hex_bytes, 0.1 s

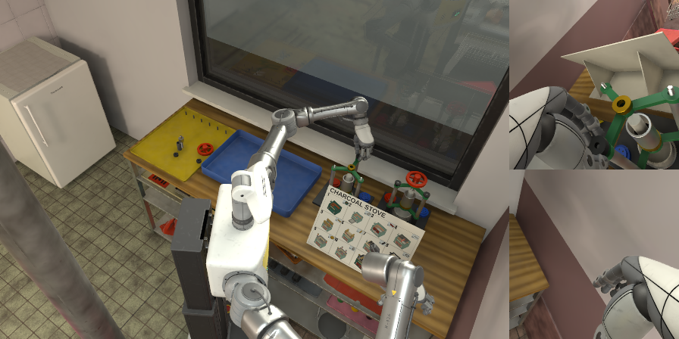R 418 1152 531, 0 100 0, 100 0 -8, 104, tips 9 -10 133, 25 112 135, 6 113 135, -11 113 131. L 470 1367 1337, 1 100 -1, -34 1 94, 22, tips 15 -32 135, 26 -71 136, 6 -69 135, -11 -44 70. Base. Camera 2407, -1 74 67, 100 1 0

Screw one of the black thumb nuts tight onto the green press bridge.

8008008008008008000008008008008008008008008008008008008008027FD7F88078068E0B457F88238007FE7E68018017DD7FF800800800800800800
